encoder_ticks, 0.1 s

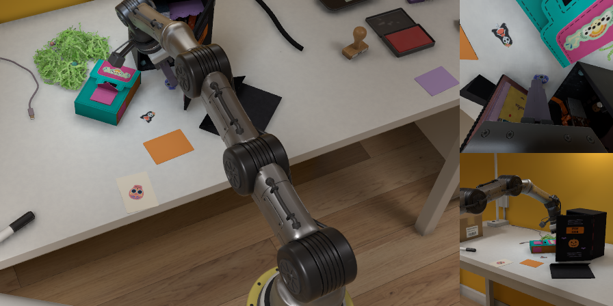R joints -2 83 -13 44 -22 68 101, 644 -64 26, 0 -36 -93, 100 0 0, 0. Camera -418 440 1238, 53 -34 -78, -45 -89 8
2027,2989,1903,2547,1793,2827,3193,0

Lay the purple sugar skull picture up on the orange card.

2028,3013,1904,2514,1792,2833,3187,0
